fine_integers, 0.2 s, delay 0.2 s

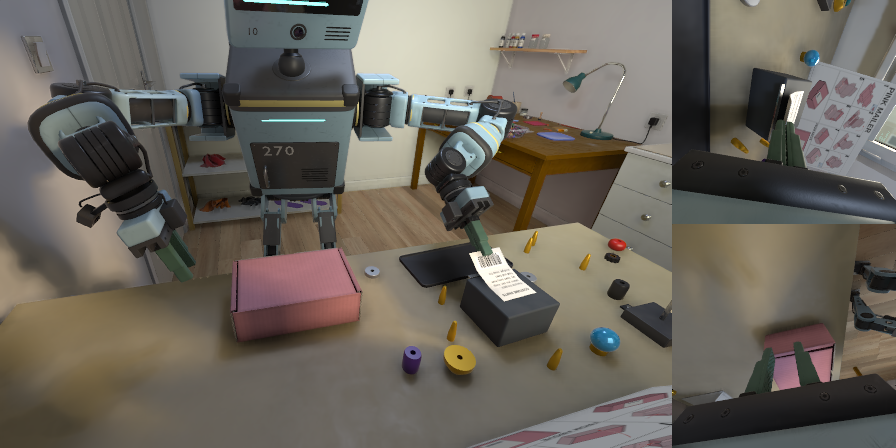R 624 -183 141, -4 30 -95, -99 -14 0, 28. L 571 383 110, 80 18 -57, 56 14 82, 0. Base. Camera 1083 19 476, -86 10 -49, 10 99 2
62420,-18323,14121,-22060,19104,3461,2770,57103,38323,10968,14645,18578,9603,4,0,0,0

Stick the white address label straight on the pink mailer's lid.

62407,-18328,14126,-22059,19103,3456,2770,55057,37522,15404,14642,18576,9594,28,-3,2,-2
